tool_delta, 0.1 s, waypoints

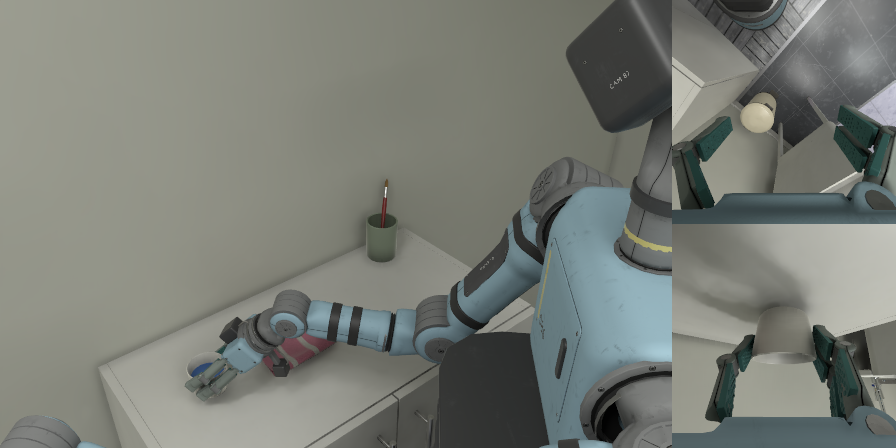R -243 822 820, -69 71 16, -23 0 -97, 69. L -264 680 345, 0 100 0, -13 0 -99, 120. Camera 871, -1 53 85, 100 2 0

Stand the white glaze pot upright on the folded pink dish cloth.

R490461459507500507490 L500500499500500500500
